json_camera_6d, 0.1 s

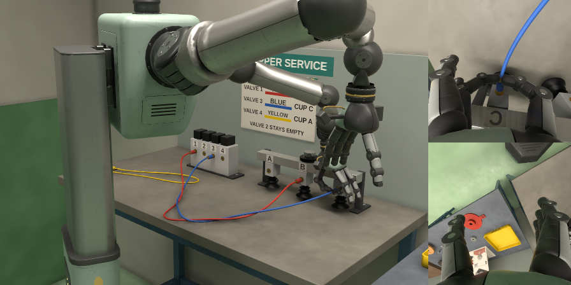R 301 55 1104, 0 97 26, -37 -24 90, 126, tips 0 -75 145, 23 74 147, 0 74 147, -23 74 147. L 378 164 1646, 10 97 20, -70 -7 71, 1, tips 0 12 128, 23 -78 145, 0 -7 131, -23 -78 145. Base. Camera 645, 0 -97 -25
{"right": {"position": [0.301, 0.055, 1.104], "rotation": [-0.928, 0.094, -0.360, -0.372, -0.238, 0.897], "gripper": 0.126, "thumb": [0.000, -0.075, 0.145], "index": [0.023, 0.074, 0.147], "middle": [0.000, 0.074, 0.147], "ring": [-0.023, 0.074, 0.147]}, "left": {"position": [0.378, 0.164, 1.646], "rotation": [-0.702, 0.216, -0.679, -0.705, -0.071, 0.706], "gripper": 0.001, "thumb": [0.000, 0.012, 0.128], "index": [0.023, -0.078, 0.145], "middle": [0.000, -0.007, 0.131], "ring": [-0.023, -0.078, 0.145]}, "base": [0.000, 0.000, 0.000]}

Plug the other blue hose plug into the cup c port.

{"right": {"position": [0.303, 0.055, 1.105], "rotation": [-0.928, 0.090, -0.361, -0.372, -0.237, 0.897], "gripper": 0.126, "thumb": [0.000, -0.075, 0.145], "index": [0.023, 0.074, 0.147], "middle": [0.000, 0.074, 0.147], "ring": [-0.023, 0.074, 0.147]}, "left": {"position": [0.390, 0.159, 1.660], "rotation": [-0.696, 0.234, -0.679, -0.709, -0.067, 0.702], "gripper": 0.000, "thumb": [0.000, -0.005, 0.116], "index": [0.023, -0.078, 0.145], "middle": [0.000, 0.021, 0.108], "ring": [-0.023, -0.077, 0.145]}, "base": [0.000, 0.000, 0.000]}
